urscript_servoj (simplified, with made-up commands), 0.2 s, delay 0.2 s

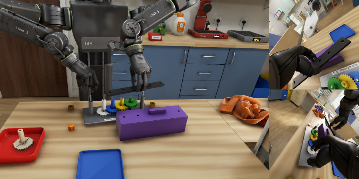R joints 117 55 -127 129 87 -32 8, 411 -108 106, 1 1 -100, 42 91 1, 32, tips 12 17 104, 20 61 105, 6 61 105, -8 34 56, -18 33 50. L joints 121 22 -122 111 71 -67 104, 523 56 153, 1 1 -100, -98 -18 -1, 23, tips 13 -22 104, 20 -57 105, 5 -57 105, -9 -36 47, -18 -35 43. Torso joints 713. Base. Camera 1121 -181 481, -83 32 -47, 32 94 7
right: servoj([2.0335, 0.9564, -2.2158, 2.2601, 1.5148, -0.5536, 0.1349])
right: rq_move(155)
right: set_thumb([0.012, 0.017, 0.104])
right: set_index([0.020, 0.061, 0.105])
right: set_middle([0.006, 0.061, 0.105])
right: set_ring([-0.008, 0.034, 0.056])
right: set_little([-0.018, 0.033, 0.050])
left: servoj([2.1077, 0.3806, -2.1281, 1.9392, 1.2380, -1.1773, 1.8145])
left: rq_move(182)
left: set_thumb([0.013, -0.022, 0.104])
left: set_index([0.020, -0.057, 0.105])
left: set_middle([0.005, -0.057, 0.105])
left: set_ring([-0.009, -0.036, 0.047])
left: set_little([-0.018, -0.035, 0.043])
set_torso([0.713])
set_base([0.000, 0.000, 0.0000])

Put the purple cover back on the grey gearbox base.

right: servoj([1.9272, 1.2198, -2.1345, 2.1811, 2.0017, -0.8019, -0.8042])
right: set_little([-0.018, 0.033, 0.049])
left: servoj([2.0725, 0.2897, -2.0868, 2.0785, 1.1383, -1.1628, 1.8821])
left: rq_move(230)
left: set_thumb([0.014, -0.040, 0.099])
left: set_index([0.019, -0.048, 0.103])
left: set_middle([0.005, -0.050, 0.102])
set_base([0.000, 0.000, -0.0002])
